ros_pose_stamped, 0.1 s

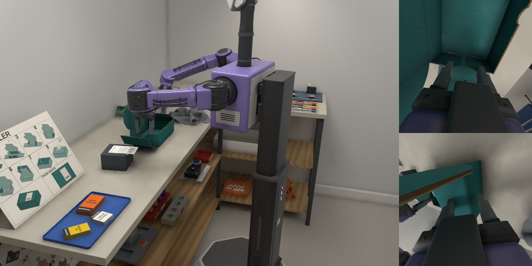R 556 -104 95, -11 56 -82, 17 -81 -57, 57. L 502 118 82, 2 1 -100, -98 -22 -2, 60. Base. Camera -544 1547 768, 43 -82 -37, -88 -47 1
right_pose: {position: {x: 0.5556, y: -0.1038, z: 0.0951}, orientation: {x: -0.950, y: -0.097, z: 0.029, w: 0.296}}
right_gripper: {position: 0.0571}
left_pose: {position: {x: 0.5018, y: 0.1180, z: 0.0817}, orientation: {x: -0.780, y: 0.626, z: -0.005, w: 0.007}}
left_gripper: {position: 0.0597}
base: {forward: 0.0000, left: 0.0000, turn_left: 0.000}

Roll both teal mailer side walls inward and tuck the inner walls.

right_pose: {position: {x: 0.5547, y: -0.0930, z: 0.0811}, orientation: {x: -0.964, y: -0.100, z: 0.022, w: 0.244}}
right_gripper: {position: 0.0574}
left_pose: {position: {x: 0.5004, y: 0.1187, z: 0.0715}, orientation: {x: -0.781, y: 0.625, z: -0.004, w: 0.009}}
left_gripper: {position: 0.0606}
